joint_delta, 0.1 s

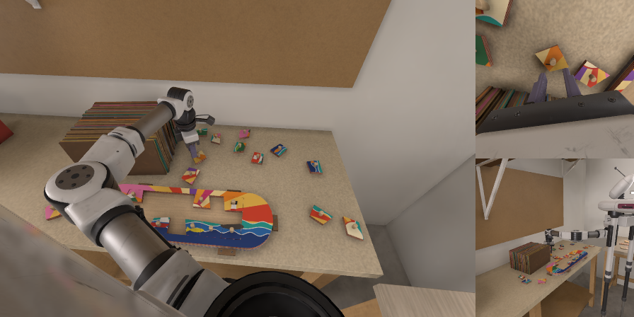R joints -85 93 95 80 87 86 45, 663 422 49, 0 1 -100, -64 -77 -1, 32. Torso joints 683. Base. Head 25 47. Camera 242 34 594, 62 29 -73, 42 -91 0

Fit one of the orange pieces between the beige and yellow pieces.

R505498502501502497495500 B500500500
